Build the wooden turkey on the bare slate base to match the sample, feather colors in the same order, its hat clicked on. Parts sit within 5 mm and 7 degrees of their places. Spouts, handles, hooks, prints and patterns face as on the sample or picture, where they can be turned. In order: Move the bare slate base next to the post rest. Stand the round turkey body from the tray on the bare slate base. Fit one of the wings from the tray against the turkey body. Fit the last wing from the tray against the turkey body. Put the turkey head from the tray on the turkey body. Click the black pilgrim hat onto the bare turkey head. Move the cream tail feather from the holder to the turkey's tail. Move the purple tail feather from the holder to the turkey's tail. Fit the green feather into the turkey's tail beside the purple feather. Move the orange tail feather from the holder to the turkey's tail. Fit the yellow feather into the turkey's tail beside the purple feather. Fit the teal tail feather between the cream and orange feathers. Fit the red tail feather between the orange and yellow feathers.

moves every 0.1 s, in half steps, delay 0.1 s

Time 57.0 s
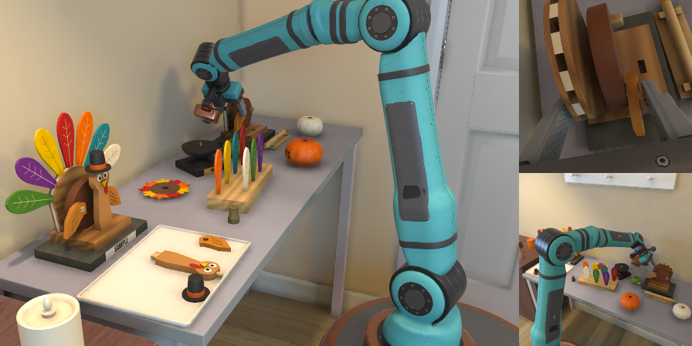C522 R481615657525577559592500460068

R502496498
hold
hold
hold
R500496498502500500480
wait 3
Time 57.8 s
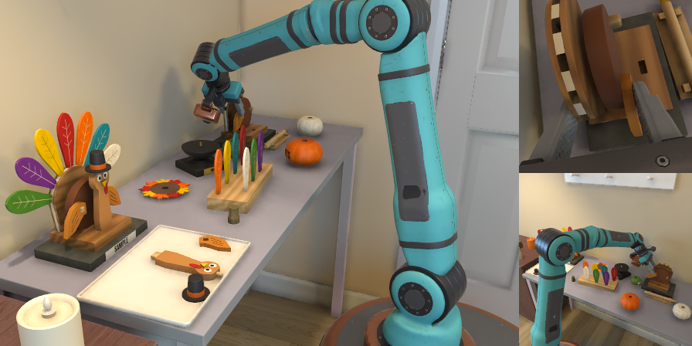C522 R481615657526576559592500460052

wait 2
R502498496500500500506
hold
R502498496500500500515
hold
R500496498
hold
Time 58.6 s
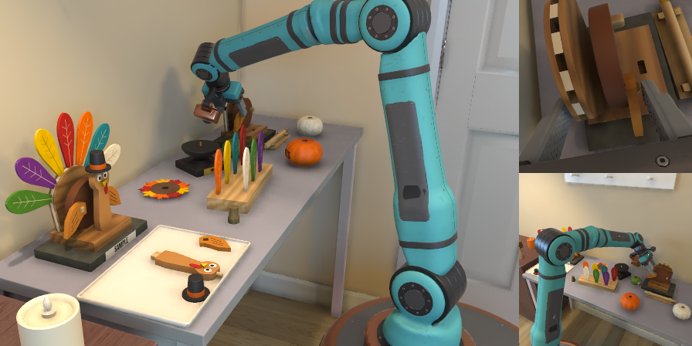C522 R481615657526576559592500460067

hold
R499492494
R497484488
R492468475
R488452463500500502517
R488438441
R492428421500500500500
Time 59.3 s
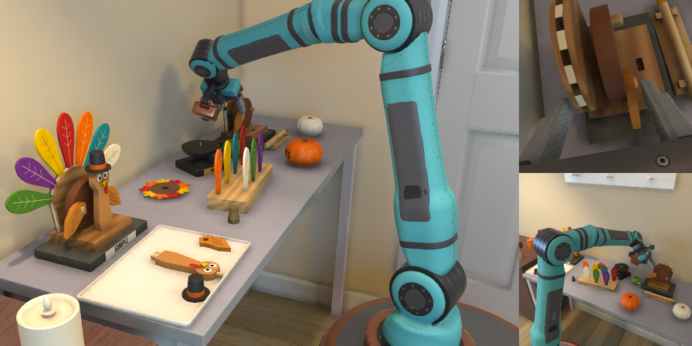C522 R480611654526577559592500460071

R506430394492494495500
R520438373483486492500
R532452356469476487500
R539464349459468486500
R541476343451462485500
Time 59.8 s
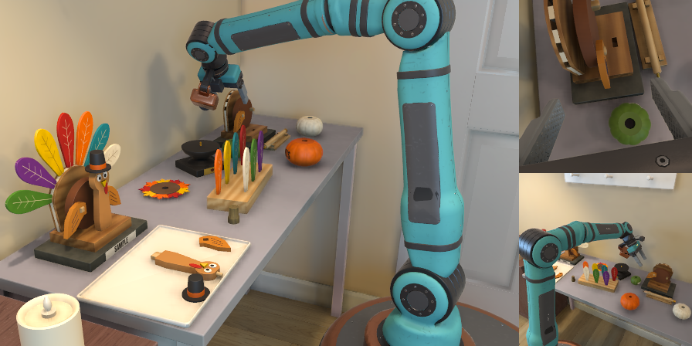C522 R481599634525580555594494466084

R542484341445460489500
R542490337440462494500
R540494335438464498500
R538500335439470504500
R534504335441476510500
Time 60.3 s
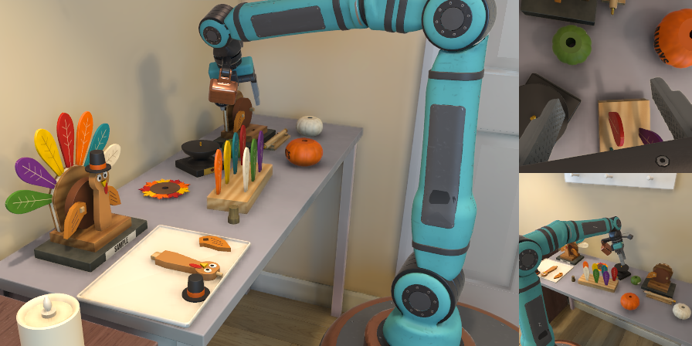C522 R489596603520593530598481496084

R530512334442484516500
R526516334442492520500
R522520333443500525500
R518524333445508525500
R512528334447518527500
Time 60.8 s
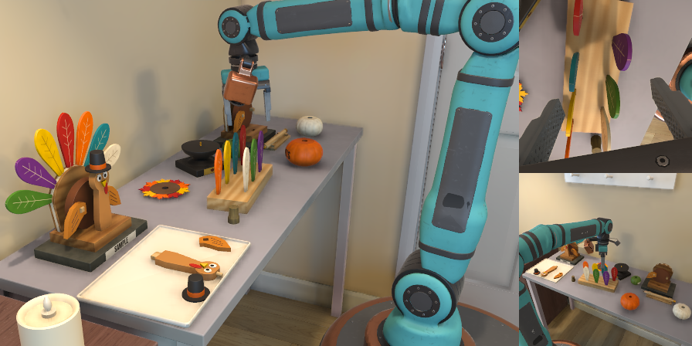C522 R495599571508600495599493512084

R506534336447526525500
R500542339450534523500
R493546343450540519500
R485554348450544515500
R476560353448546513500
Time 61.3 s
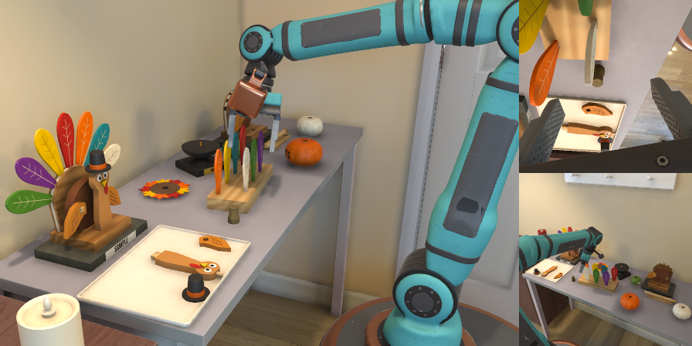C522 R495606539488592463599511495084

R470566358449546509500
R461572366449544505500
R454578373452542501500
R449580384456538498500
R453574405466530497500
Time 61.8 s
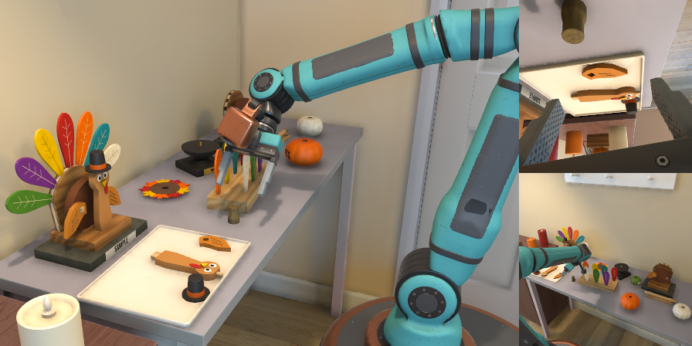C522 R488620509468573440591508460084

R461562426474522497500
R473544451
R483528470
hold
R497504494
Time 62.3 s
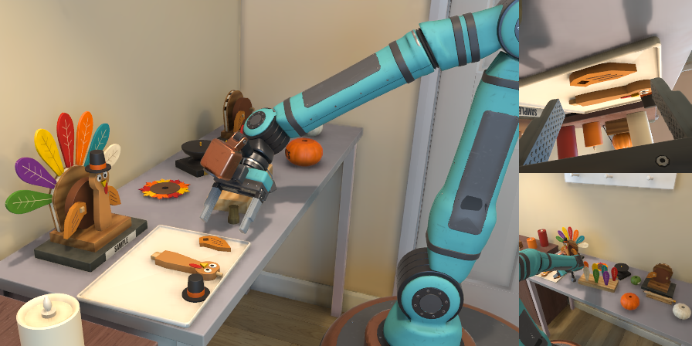C522 R482630497461565434586500449084

hold
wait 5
R502500502
hold
hold
hold
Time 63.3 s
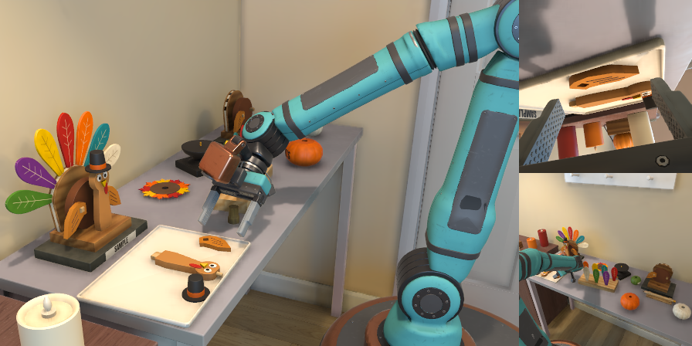C522 R481631496461564434586500449084

R499504494
R495510487
R490516481
R486520477
R486520477
R490520479
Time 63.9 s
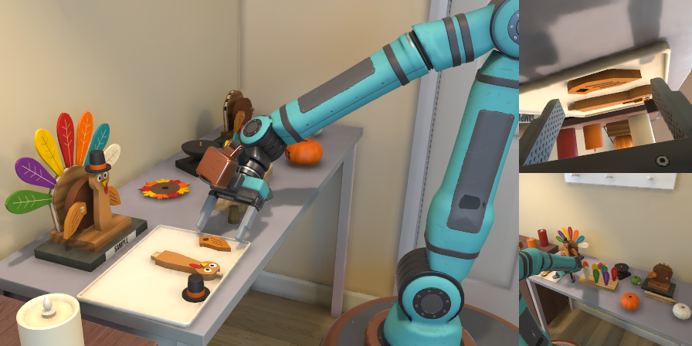C522 R479634494461565434586500449084

R494514483
R495508489
R497504494
hold
hold
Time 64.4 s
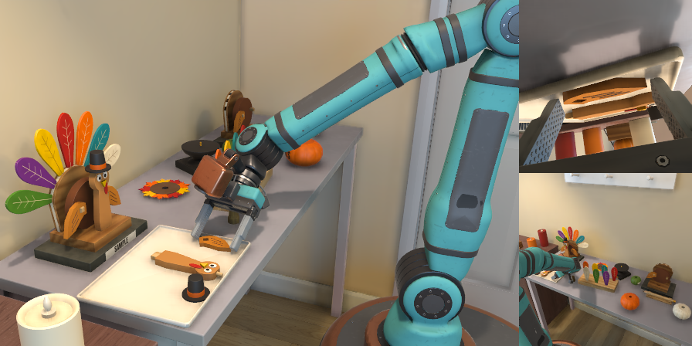C522 R477637491461565434586500449084

R502498500
R502498500500502500460
R502498500500502500460
R502498500500500500460
R502498500500500500490
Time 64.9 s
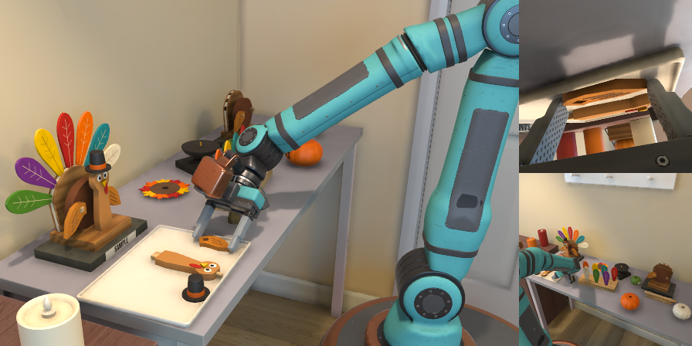C522 R478637491461565434586500449077

R502498500500500500490
R502498500500500500490
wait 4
R502492500
R502484500
R504468502496506496500
R509452507493514489500
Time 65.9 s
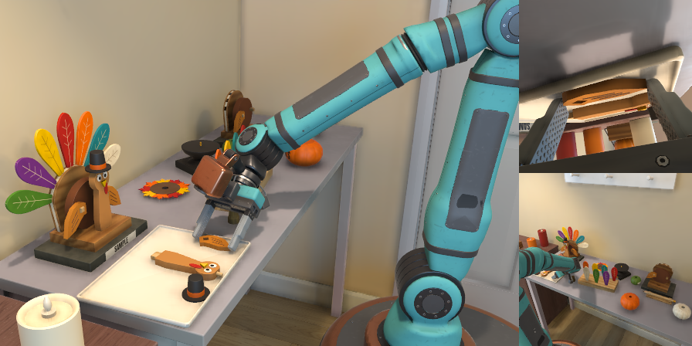C522 R478636491461565434586500449076

R522430522486532477500
R534412542479548466500
R546408565472560457500
R554414582468564453500
R559426596466566453500
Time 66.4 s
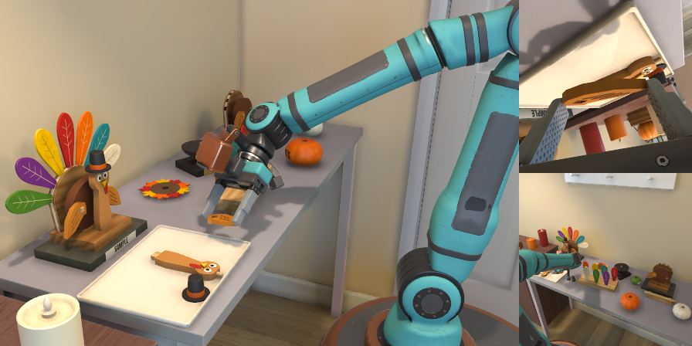C522 R482624496457565437571481432076

R562438607464568452500
R563446615464568452500
R563454621462568452500
R562460627462568454500
R562466631460568454500
